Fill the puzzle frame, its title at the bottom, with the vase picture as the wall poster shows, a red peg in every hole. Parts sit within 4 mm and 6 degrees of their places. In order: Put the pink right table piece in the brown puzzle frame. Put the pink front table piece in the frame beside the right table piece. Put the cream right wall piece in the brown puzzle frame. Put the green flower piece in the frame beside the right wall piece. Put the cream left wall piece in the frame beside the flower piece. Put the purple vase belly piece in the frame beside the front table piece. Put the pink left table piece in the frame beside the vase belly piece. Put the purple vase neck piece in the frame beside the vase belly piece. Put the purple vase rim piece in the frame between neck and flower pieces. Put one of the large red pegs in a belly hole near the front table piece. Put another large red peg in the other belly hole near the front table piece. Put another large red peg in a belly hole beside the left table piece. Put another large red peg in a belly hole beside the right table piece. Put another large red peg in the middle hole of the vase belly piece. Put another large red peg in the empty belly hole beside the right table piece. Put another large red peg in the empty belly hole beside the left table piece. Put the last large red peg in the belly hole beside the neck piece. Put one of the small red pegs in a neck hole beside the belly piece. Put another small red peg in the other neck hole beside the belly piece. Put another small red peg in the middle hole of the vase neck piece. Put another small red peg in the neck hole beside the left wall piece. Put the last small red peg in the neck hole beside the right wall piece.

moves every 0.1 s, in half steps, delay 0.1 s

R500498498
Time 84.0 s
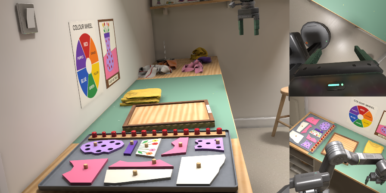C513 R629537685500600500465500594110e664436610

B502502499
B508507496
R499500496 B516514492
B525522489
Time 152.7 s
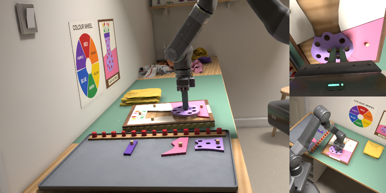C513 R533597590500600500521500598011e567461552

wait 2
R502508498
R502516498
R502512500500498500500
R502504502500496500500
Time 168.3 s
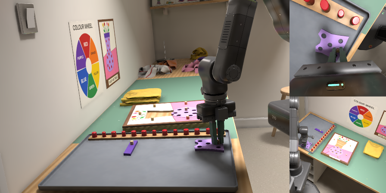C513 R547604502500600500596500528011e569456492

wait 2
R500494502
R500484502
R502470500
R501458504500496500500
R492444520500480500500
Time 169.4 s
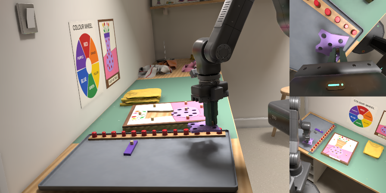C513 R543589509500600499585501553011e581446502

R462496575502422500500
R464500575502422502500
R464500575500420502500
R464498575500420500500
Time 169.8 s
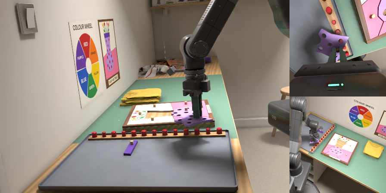C513 R535587525500600499543500590011e577447512

R464498575502420500500
R464500573502420502500
R464498573502422502500
R464498573500422500500
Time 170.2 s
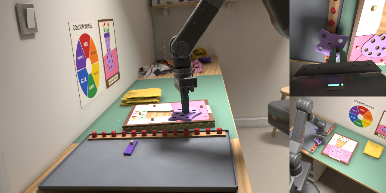C513 R526587541500600499484501599011e572450521

R465498572500420500500
R465500572502420502500
R464498573502422502500
R464498573500422500500
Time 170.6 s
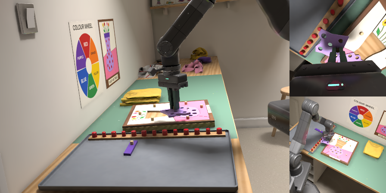C513 R518587556500600500432501573011e567455530

R464498573500420500500
R465498572500420502500
R465500572502422502500
R464502573502422502500
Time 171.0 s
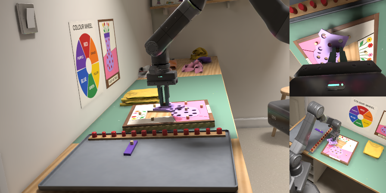C513 R510587572501600499403501523011e562460538

R465510568500424500500
R476524552500442500500
R486536533500462502500
R493536516502482502500
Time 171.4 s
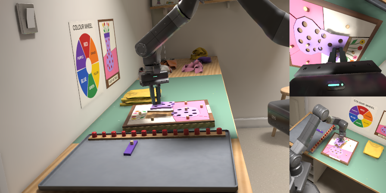C513 R503590587501600500404501471011e557468547

R498530502
R502516498
hold
hold
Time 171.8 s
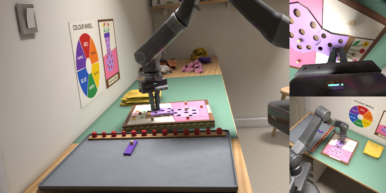C513 R501597589500600501407501464011e554473549

R502498498
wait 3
R504498497
hold
R502496498
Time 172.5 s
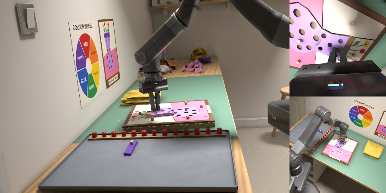C513 R502597589500600501407501464011e554473549

hold
hold
R502504498
R502510498
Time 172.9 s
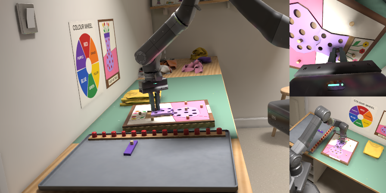C513 R502597588500600501407501464011e554472549

R502512498
R502512500
R506508499
R508502500
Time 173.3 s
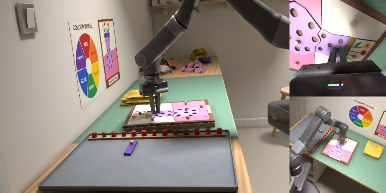C513 R502600588500600500407501464011e553474549

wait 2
R502498498
hold
R502498498500500500510
hold
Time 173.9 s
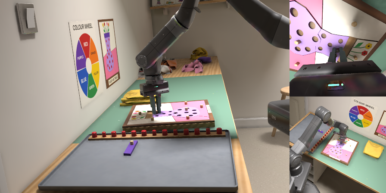C513 R502600588500600501407501464011e553474549

hold
hold
hold
R502492500
R502482500
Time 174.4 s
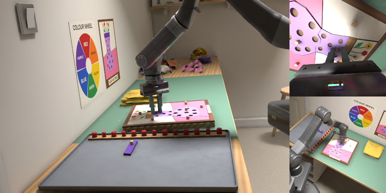C513 R502600588500600500407501464021e553474549

R502468500
R500458492
R491452465
R479454435
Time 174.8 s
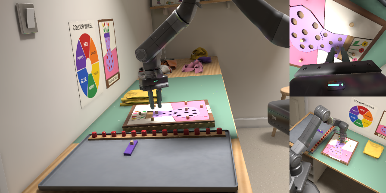C513 R502593587500600500407500464021e555471548

R470470412
R467488398
R466496393
R466498391498498500500
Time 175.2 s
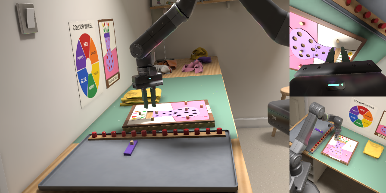C513 R495588568500600501407501464021e556466537

R466498391
R466500393
R466498393
R464500393
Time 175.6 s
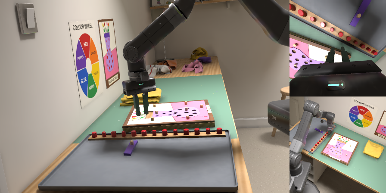C513 R488588545501600500407501463021e553467524

R464504393
R467512398500498500500
R476524419
R483536446
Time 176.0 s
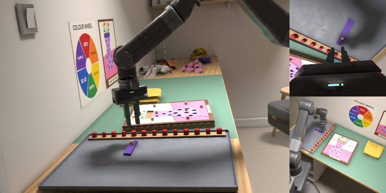C513 R480590522501600501407501462021e550470512

R493538473
R498532490
R502518500
hold
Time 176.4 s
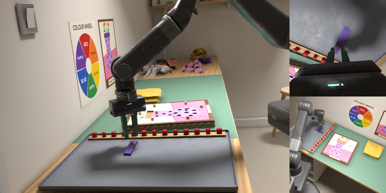C513 R479598517501600501407501462021e546475507

hold
R500498500
R500500500
R502514500
R502528500
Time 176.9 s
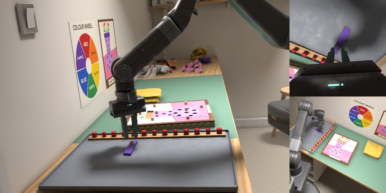C513 R479598517500600500407501462021e545476507

R502528500
R500518500
R502508502
hold
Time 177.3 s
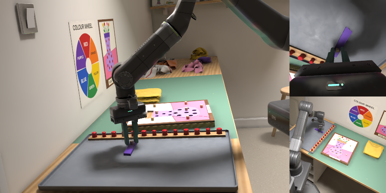C513 R479603517501600500407501462021e543479507

hold
R502498500500500500486
hold
hold
hold
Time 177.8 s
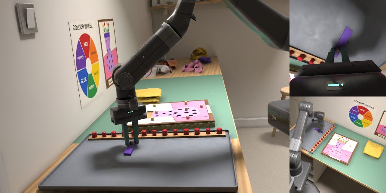C513 R479604517501600500407501462015e543479507

hold
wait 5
R502492502
R502482502
R502468500
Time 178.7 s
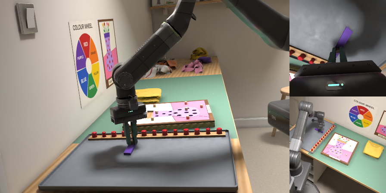C513 R479603518501600500407501462011e543479507

R500456502500504500500
R504444518500524500500
R511440536500546500500
R514450552500564500500
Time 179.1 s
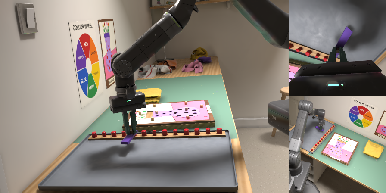C513 R479593520500600500404501474011e547474509

R516470558500576500500
R516486560500580500500
R516492560500580500500
R516496560500580500500
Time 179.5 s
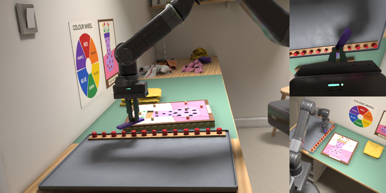C513 R482587533500600500404500529011e551469515

R516498560500580500500
R516498560500578500500
R516498560502578500500
R518500560502580500500
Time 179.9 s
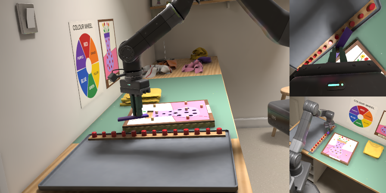C513 R485587546500600500437501578011e552468523

R518500560500580500500
R516498560500580500500
R516498560500580500500
R516498560500580500500
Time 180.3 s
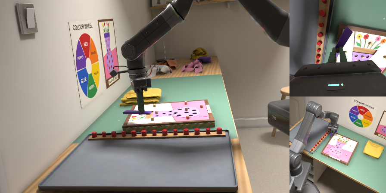C513 R488587559500600500492500600011e552468530

R516498560500580500500
R516498560500580500500
R516500560502580500500
R516504560502580500500
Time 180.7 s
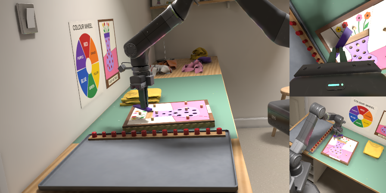C513 R491587572500600499550501587011e553469537

R517510556500576502500
R515522544500560502500
R510534531500542500500
R503536514500522500500
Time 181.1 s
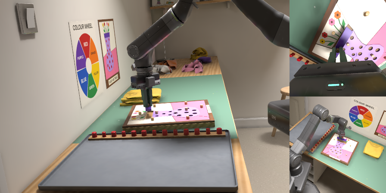C513 R494591583500600500586500552011e553471544

R501530504
R504516499
hold
hold
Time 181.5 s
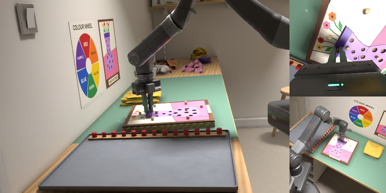C513 R494597585500600499589500546011e551475546

hold
R500498498
hold
R502500498
R502502500500502500500
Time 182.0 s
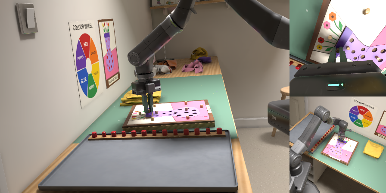C513 R494597584500600499588500547011e551475546

R502502500
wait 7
R502498498
hold
hold
R502498498
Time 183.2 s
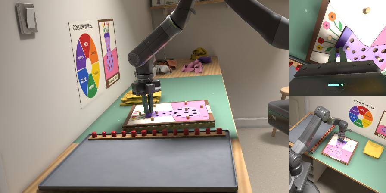C513 R494598584500600499589500546011e551475546

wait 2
R502506500
R502514500
R502512500
R502504498
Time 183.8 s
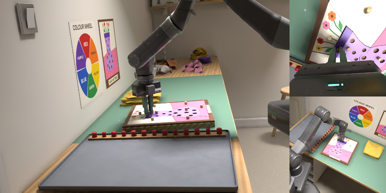C513 R494599584500600499589500546011e550476547

hold
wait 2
R502498500500500500510
hold
hold
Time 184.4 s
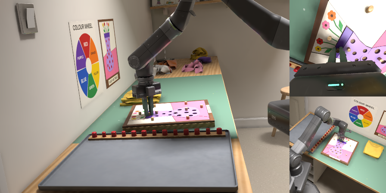C513 R494600584500600499589500546011e550477547

hold
R502496498
R502490498
R502480498
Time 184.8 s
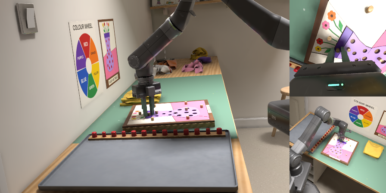C513 R494600584500600499589500546021e550477547

R502468500
R506458489500498500500
R510448469500496500500
R515456442502492500506
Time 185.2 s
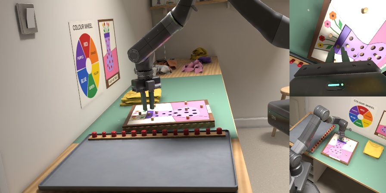C513 R495593583500600499588500547021e552473545

R520474418502488500500
R525492401500486500500
R527498399498486500500
R527498399500486500500
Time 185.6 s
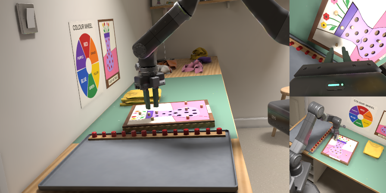C513 R499588565500600500584500554027e557465536

R525498399500484500500
R525502399500484500500
R526512403498486500500
R523522420498490500500
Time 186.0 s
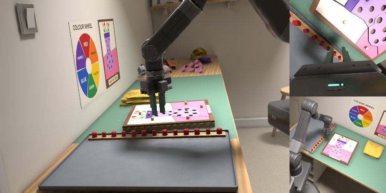C513 R504589544500600500577500564027e560459524

R516532446500492500500
R510536469
R504532487
R504522497
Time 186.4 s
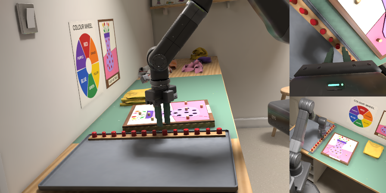C513 R507596533500600500574500567027e559461517

hold
hold
R500498500
hold
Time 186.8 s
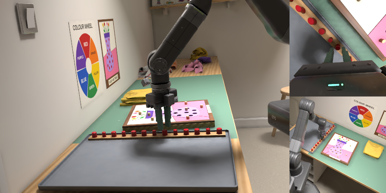C513 R507598533500600500574500567027e557462516

R500506500
R502520500
R502526500
R502522500
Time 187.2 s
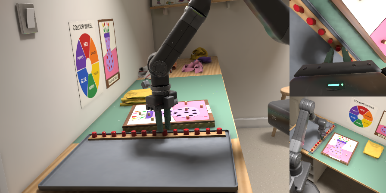C513 R507601533500600500574500567027e555464516

R502512500
hold
hold
R502498500500500500483
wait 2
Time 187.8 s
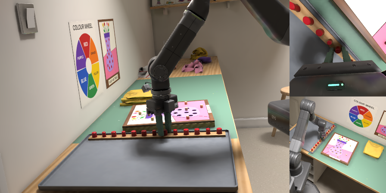C513 R507603533500600500574500567027e553466516

hold
hold
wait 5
R500500502
hold
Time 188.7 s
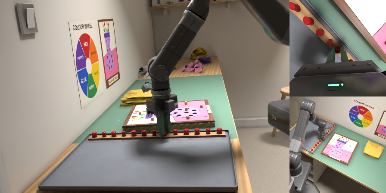C513 R507603533500600500574500567017e553466516

hold
hold
R502492500
R502484500
R502472500
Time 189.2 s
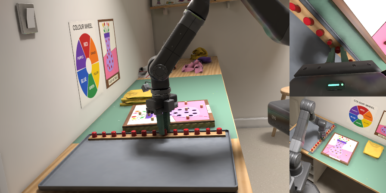C513 R507602533500600500574500567017e554465517

R505458503
R513442516
R527436533
R544448556500498500500
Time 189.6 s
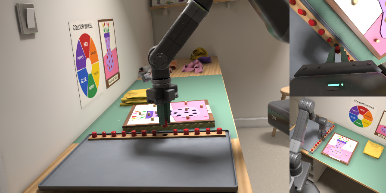C513 R509592536500600500574500567017e559460517

R560468574
R566486585
R568496586
R568498586500498500500
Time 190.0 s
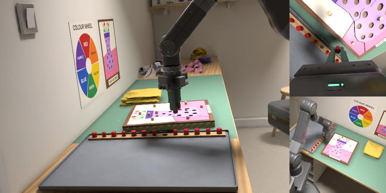C513 R521587552500600500574501568017e569453526

R568500586
R568504586
R565510579502498498500
R546524558
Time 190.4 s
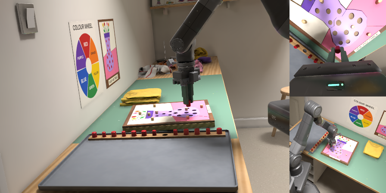C513 R535587571499600499573501569017e574451537

R527536533
R513538514
R505530503
R502518498
